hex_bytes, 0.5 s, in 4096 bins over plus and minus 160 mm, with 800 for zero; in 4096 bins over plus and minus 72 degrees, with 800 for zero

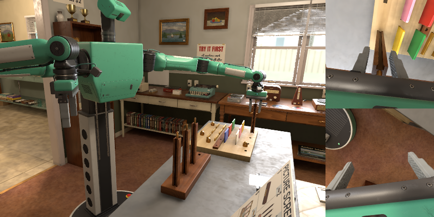R -288 207 673, 0 100 0, 20 0 -98, 110. L 569 351 1330, 0 100 0, -89 0 46, 40. Base. Camera 527, 0 25 97, 100 -1 0

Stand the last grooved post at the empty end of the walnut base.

800800800800800800000806809814800800800FED800800800
